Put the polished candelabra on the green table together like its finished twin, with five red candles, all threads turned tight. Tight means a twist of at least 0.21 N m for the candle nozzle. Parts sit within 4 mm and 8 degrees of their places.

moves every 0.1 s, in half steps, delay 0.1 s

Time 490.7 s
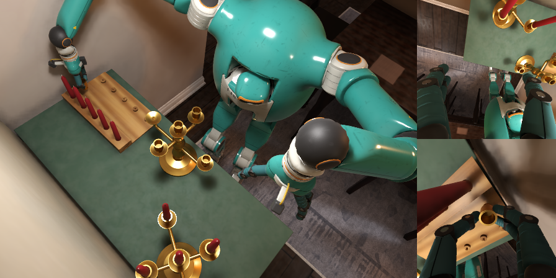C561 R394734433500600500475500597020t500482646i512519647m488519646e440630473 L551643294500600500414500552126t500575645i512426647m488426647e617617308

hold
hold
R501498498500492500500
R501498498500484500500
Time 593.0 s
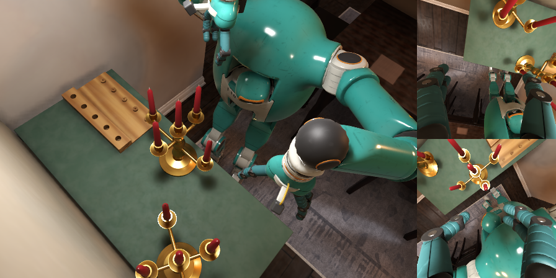C561 R519621377498600502475497597059t500461645i512538646m488538647e465584422 L551643294500600500414500552126t500575645i512426647m488426647e617617308

hold
hold
hold
hold
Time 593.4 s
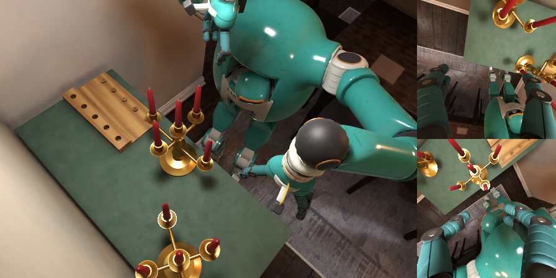C561 R519621377498600502475497597059t500461645i512538646m488538647e465584422 L551643294500600500414500552126t500575645i512426647m488426647e617617308

done
